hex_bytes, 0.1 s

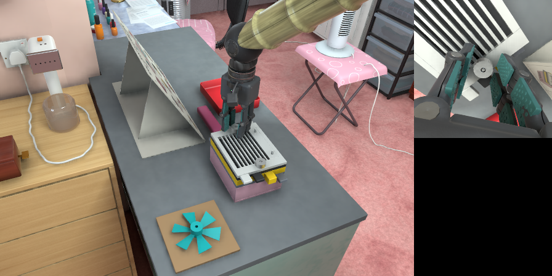R 88 586 733, -1 100 0, -81 0 58, 35. Base. Camera 705, 1 65 76, 100 -2 0

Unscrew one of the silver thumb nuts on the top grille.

8008008007FD800AB9B08800800800
